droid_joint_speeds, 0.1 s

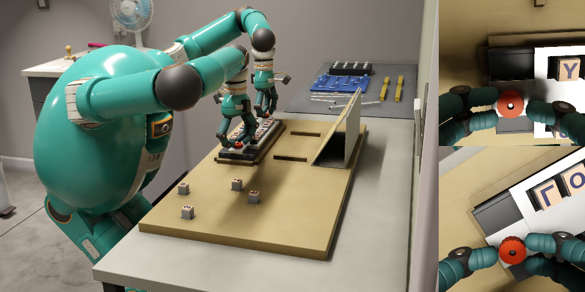R joints 124 52 -75 118 105 -87 29, 395 -38 69, -2 2 -100, 44 90 1, 23, tips 0 -21 130, 12 19 131, -12 19 131. L joints 129 88 -90 130 -73 82 -29, 399 228 69, 1 -1 -100, -11 -99 1, 23, tips 0 21 129, 12 -20 131, -12 -19 131. Torso joints 376. Base. Camera 806 -1202 539, -34 87 -36, 94 35 -6

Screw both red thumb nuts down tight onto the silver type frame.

[-0.13, -0.06, 0.17, -0.04, -0.03, -0.14, -2.06, 0.82, 0.000, 0.000, 0.000, 0.000, 0.000, 0.000, 0.000, 0.000, 0.000, 0.38, 0.02, -0.51, -0.02, 0.02, -0.19, 1.97, 0.82, 0.000, 0.000, 0.000, 0.000, 0.000, 0.000, 0.000, 0.000, 0.000, 0.001, 0.000, 0.000, 0.00]
